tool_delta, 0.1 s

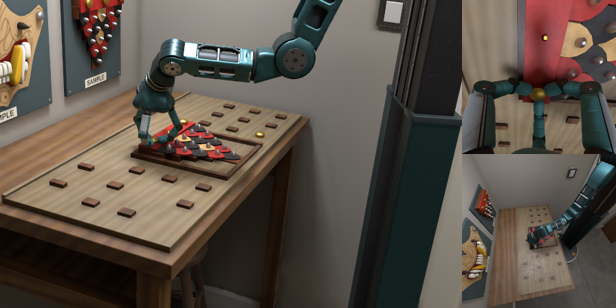R -152 556 1333, 0 100 -1, 69 -1 -73, 22, tips 0 -21 136, 16 9 135, -15 9 136. Base. Camera 601, 3 39 92, 100 -7 0

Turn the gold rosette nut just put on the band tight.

R500499499501500555485t500512493i485491488m516491487 B500500500
